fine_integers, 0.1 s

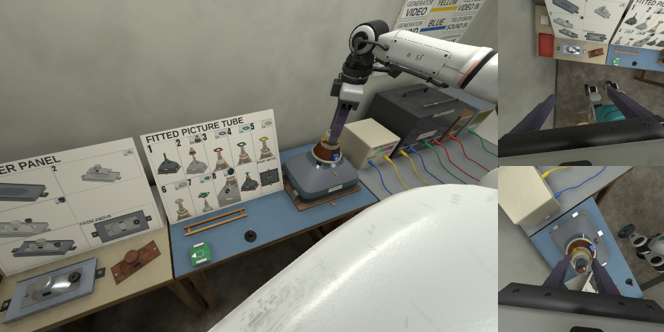R 399 -564 238, 0 -1 -100, -58 82 0, 54. L 364 242 545, 0 0 -100, 0 -100 0, 128. Base. Head -36 46. Camera 135 -47 621, 56 -40 -72, -58 -81 0
39898,-56390,23757,9463,-29899,81,5401,36353,24186,54494,31404,-17,-9,12800,0,0,0,-6222,8027

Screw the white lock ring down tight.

39935,-56421,23768,15845,-27088,84,5401,36361,24173,54510,31403,-16,-10,12800,-3,-1,0,-6203,8025
